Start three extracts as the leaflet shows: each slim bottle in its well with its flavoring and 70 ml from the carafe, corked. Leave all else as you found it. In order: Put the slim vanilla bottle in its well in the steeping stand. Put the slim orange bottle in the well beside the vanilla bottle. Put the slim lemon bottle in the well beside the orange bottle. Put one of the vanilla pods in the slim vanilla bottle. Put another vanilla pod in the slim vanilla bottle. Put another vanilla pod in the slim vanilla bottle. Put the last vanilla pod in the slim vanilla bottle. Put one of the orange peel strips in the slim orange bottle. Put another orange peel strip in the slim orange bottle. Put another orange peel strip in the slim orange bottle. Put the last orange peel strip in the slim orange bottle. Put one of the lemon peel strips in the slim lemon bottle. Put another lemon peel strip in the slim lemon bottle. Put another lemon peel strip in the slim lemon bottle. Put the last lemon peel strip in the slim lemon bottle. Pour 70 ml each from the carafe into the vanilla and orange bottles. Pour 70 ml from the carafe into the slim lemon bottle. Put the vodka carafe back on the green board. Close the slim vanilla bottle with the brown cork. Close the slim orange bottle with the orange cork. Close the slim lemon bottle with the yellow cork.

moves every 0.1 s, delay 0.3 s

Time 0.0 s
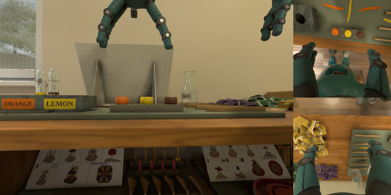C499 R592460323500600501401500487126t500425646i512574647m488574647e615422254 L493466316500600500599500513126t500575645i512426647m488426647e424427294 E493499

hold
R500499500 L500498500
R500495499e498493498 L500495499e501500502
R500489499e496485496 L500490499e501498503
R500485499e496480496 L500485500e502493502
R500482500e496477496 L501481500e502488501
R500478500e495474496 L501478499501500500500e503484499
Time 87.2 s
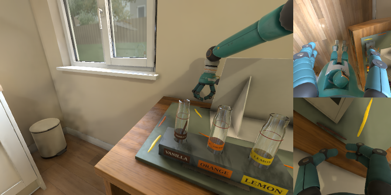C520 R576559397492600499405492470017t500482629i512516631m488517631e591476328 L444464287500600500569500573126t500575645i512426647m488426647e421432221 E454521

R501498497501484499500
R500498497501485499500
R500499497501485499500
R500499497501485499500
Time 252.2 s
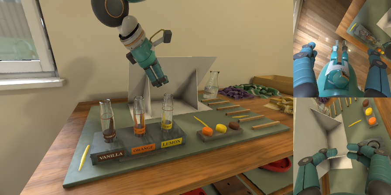C521 R514519351553572545503551414020t500481630i512518630m488518630e544434327 L443464288500600500570500571126t500575645i512426647m488426647e419431222 E454521

R511514516499514513500e526513505
R511513513499514513500e523508502
R513516511498514512500
R516515511498514512500
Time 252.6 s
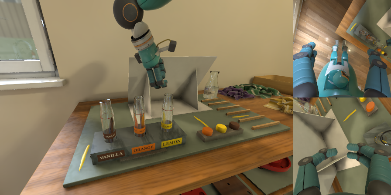C521 R518524358545582534475548416020t500481630i512518630m488518630e556439330 L443464288500600500570500571126t500575645i512426647m488426647e419431222 E454521

R518516510498515512500
R519517509498515512500
R520517508498515512500
R522518506497515511500
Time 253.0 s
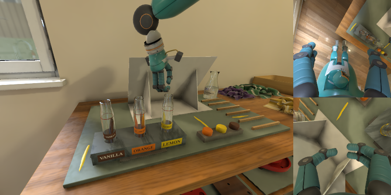C521 R524532362536591523450539423020t500481630i512518630m488518630e567443330 L443464288500600500570500571126t500575645i512426647m488426647e419431222 E454521

R525519505497515511500
R527519503497515511500
R530520501496515511500
R533522499496516510500
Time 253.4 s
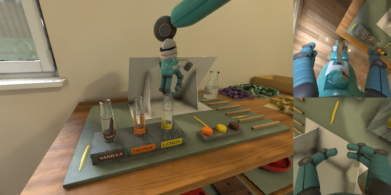C521 R533540365524596513427526436020t500481630i512518630m488518630e578446328 L443464288500600500570500571126t500575645i512426647m488426647e419431222 E454521

R534522498497516510500
R532521497497514509500
R530520496497511507500
R521515497498508505500
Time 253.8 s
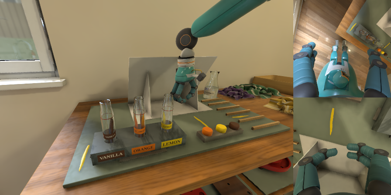C521 R546549364510599504411511455020t500481630i512518630m488518630e590449324 L443464288500600500570500571126t500575645i512426647m488426647e419431222 E454521

R513509498499505503500
R506504499
hold
R500500500500500500500
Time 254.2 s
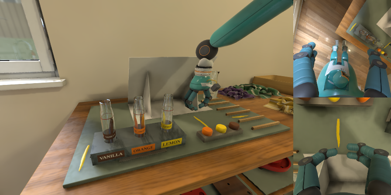C521 R557557362500600500405500470020t500481630i512518630m488518630e596451321 L443464288500600500570500571126t500575645i512426647m488426647e419431222 E454521

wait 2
R501504499
R502509499
R503516498
R503521498500500501500
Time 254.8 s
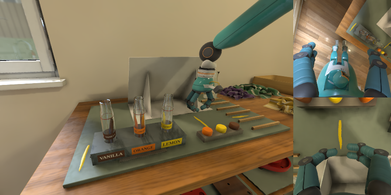C521 R558557362500600500405500470020t500481630i512518630m488518630e596451321 L443464288500600500570500571126t500575645i512426647m488426647e419431222 E454521

R503521498
R502518499
R501513500
R500507500
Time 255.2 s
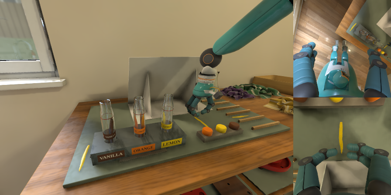C521 R559565362499600500405499470020t500481630i512518630m488518630e594453323 L443464288500600500570500571126t500575645i512426647m488426647e419431222 E454521

R500503500
hold
hold
hold
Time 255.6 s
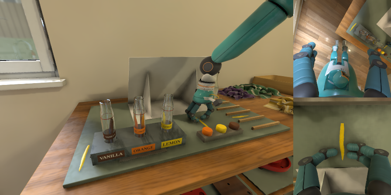C521 R560569362499600500405499470020t500481629i512518630m488518630e592455324 L443464288500600500570500571126t500575645i512426647m488426647e419431222 E454521

Rt500503500i500496500m500496500
Rt500504500m500495500
Ri500496500
Rt500503500i500495500m500495500
Rt500503501m500495501
Ri500496501
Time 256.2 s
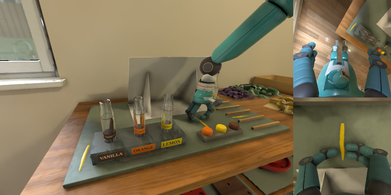C521 R560570362500600500405500470014t500484629i512515630m488515630e592455324 L443464288500600500570500571126t500575645i512426647m488426647e419431222 E454521

Rt500503500i500496500m500495500
R500502500t500504500i500495500m500495500
Ri500495500m500495500
Rt500499500i500498500m500499500
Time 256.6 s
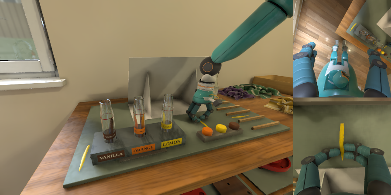C521 R559569361499600500405499470006t500487629i512511631m488510631e592455324 L443464288500600500570500571126t500575645i512426647m488426647e419431222 E454521

R501502500t500501499i500499499m500499499
Rt500502498m500498498
R501501500i500499499
R501498500t500503499i500498499
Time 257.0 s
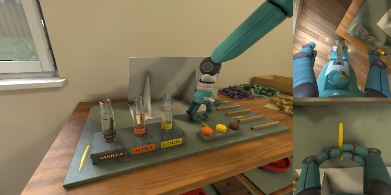C521 R559569362499600500405499470001t500488629i512507631m488506631e592455324 L443464288500600500570500571126t500575645i512426647m488426647e419431222 E454521

R501494500
R500489500
R500487500
R500491501
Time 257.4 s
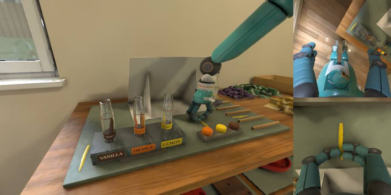C521 R559569361499600500405499470001t500489629i512508630m488507630e593455324 L443464288500600500570500571126t500575645i512426647m488426647e419431222 E454521

hold
hold
hold
R499495499501501499500
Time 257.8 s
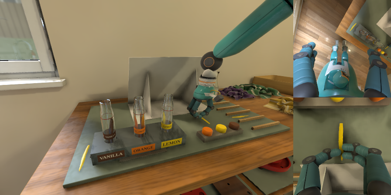C521 R559565361499600500405499470001t500489629i512508630m488507630e595453322 L443464288500600500570500571126t500575645i512426647m488426647e419431222 E454521

R498488499503503498500
R496479498506505496500
R493471496508507495500
R490466494510509494500
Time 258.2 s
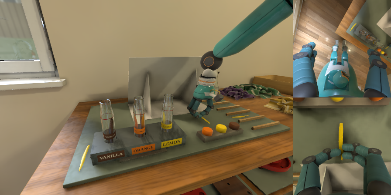C521 R559563361500600501404501471001t500489629i512508630m488507630e596452321 L443464288500600500570500571126t500575645i512426647m488426647e419431222 E454521

R487464494512511493500
R485465493513511493500
R484467492514511494500
R484469491514512495500
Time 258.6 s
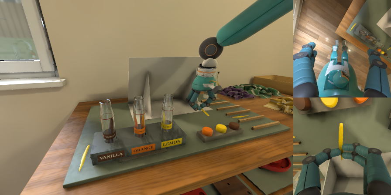C521 R556550360509599514402512483001t500489629i512508630m488507630e600449317 L443464288500600500570500571126t500575645i512426647m488426647e419431222 E454521

R483470490514512495500
R484472489513511495500
R484474489513511495500
R484475488514511495500
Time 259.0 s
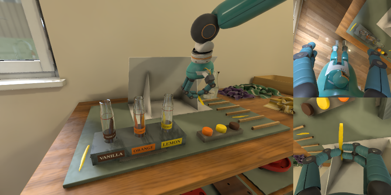C521 R549536357522592532403522504001t500489629i512508630m488507630e598447318 L443464288500600500570500571126t500575645i512426647m488426647e419431222 E454521

R484477487515510495500
R485478486515510496500
R486480486515510496500e464493513
R486482486515509496500
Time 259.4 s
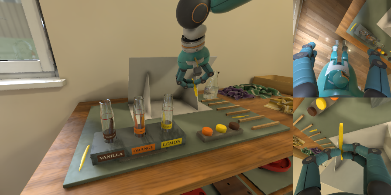C521 R542524352535581546407526524001t500489629i512508630m488507630e588446324 L443464288500600500570500571126t500575645i512426647m488426647e419431222 E454521

R485485485515509495500e453492511
R485488485515509495500e447491508
R485490485516508496500e444488503
R485494485517507497500e444489500
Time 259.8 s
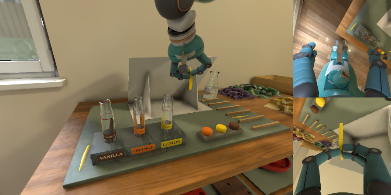C521 R536514347547567558413524543001t500489629i512508630m488507630e571443329 L443464288500600500570500571126t500575645i512426647m488426647e419431222 E454521

R484497486517506497500e438491494
R483501487517506497500e435493489
R482503489517505497500e437497485
R483505490516504498500e444502484
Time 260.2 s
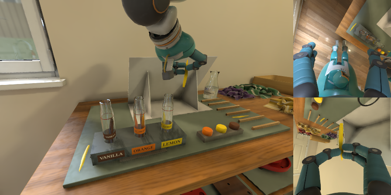C521 R529510341557547567419516557001t500489629i512508630m488507630e546438329 L443464288500600500570500571126t500575645i512426647m488426647e419431222 E454521

R485507492513503499500e454506484
R490506495509502499500e468505487
R494504498505501499500e480503491
R497502499502500500500e491501496
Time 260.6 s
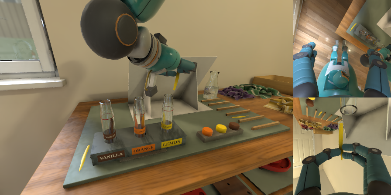C521 R523512339562527573423504564001t500489629i512508630m488507630e522441325 L445466290500600500569500572126t500575645i512426647m488426647e421433224 E454521

R499501500e497500498
Re500499499
hold
hold
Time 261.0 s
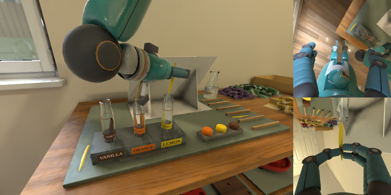C521 R519512335564521574424500565001t500489629i512508630m488507630e516439320 L443464288500600500570500571126t500575645i512426647m488426647e419431222 E454521

R500503500
R500508500e493502496
R500514500e486504493
R500517500e486509495
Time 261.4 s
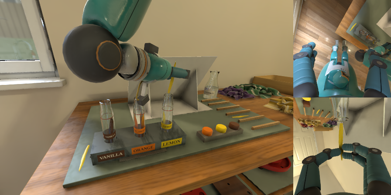C521 R519512335564521574424500565001t500489629i512508630m488507630e515440320 L443464288500600500570500571126t500575645i512426647m488426647e419431222 E454521

R500516499e491513499
R499510499i500499500m500499500
R499505500t500501500
Rt500499500i500501500m500501500
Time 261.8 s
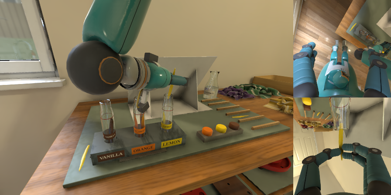C521 R519518335564521574424500565001t500489629i512508630m488507630e510443319 L443464288500600500570500571126t500575645i512426647m488426647e419431222 E454521

Rt500497500i500502500m500502500
R500500500t500496500i500504500m500504500
Rt500495500i500505500m500505500
Rt500494500i500508500m500510500
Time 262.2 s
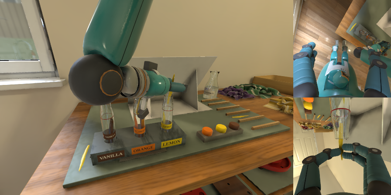C521 R519520335564521574424500565002t500489629i512508630m488507631e510444319 L443464288500600500570500571126t500575645i512426647m488426647e419431222 E454521

Ri500507500
hold
hold
hold
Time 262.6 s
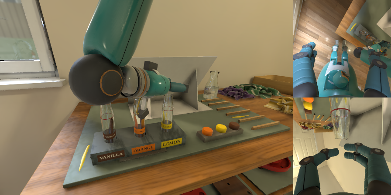C521 R519520335564521574424500565015t500482629i512515630m488515631e510444319 L443464288500600500570500571126t500575645i512426647m488426647e419431222 E454521

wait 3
R503498501499500499500t500492500i500508500m500508500
R507497504497499498500t500485503i500517504m500516504
R515496508493498497500t500483509i500523515m500523515
R524496512490497495500t500474516i500524515m500524515
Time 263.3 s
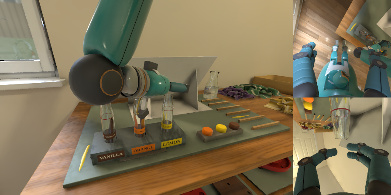C521 R519520335564521574424500565021t500480629i512518630m488519631e510444319 L443464288500600500570500571126t500575645i512426647m488426647e419431222 E454521

R531498516488497494500t500476512i500522509m500522509
R535501518487496494500t500473506i500524503m500524503
R537504518486495494500t500478502i500524501m500524501
R537506517486494494500t500485500e548492512
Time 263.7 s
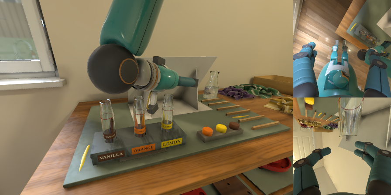C521 R527519339563526573423512562074t500455643i512546645m488546645e521439323 L443464288500600500570500571126t500575645i512426647m488426647e419431222 E454521

R536507515486493495500i500509500m500509499e560500513
R535508514486493495500t500495500i500503500e570506512
R533508513486493496500e569509504
R531509511486492496500t500498499e569510498
